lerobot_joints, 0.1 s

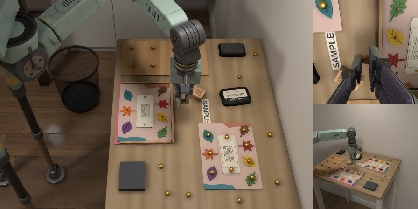R joints -49 105 81 108 73 94 32, 686 -60 70, 1 0 -100, -100 5 -1, 10. Torso joints 567. Base. Camera 602 -820 1016, 0 61 -79, 100 0 0
{"j1.pos": -48.7, "j2.pos": 105.2, "j3.pos": 80.8, "j4.pos": 107.9, "j5.pos": 73.2, "j6.pos": 93.6, "j7.pos": 31.9, "grip.pos": 8, "t1.pos": 567.2, "forward.pos": 0.0, "left.pos": 0.0, "turn_left.pos": 0.0}

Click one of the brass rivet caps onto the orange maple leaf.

{"j1.pos": -54.5, "j2.pos": 105.8, "j3.pos": 77.2, "j4.pos": 120.0, "j5.pos": 69.9, "j6.pos": 92.9, "j7.pos": 25.1, "grip.pos": 0, "t1.pos": 567.2, "forward.pos": -0.1, "left.pos": 0.0, "turn_left.pos": 0.0}
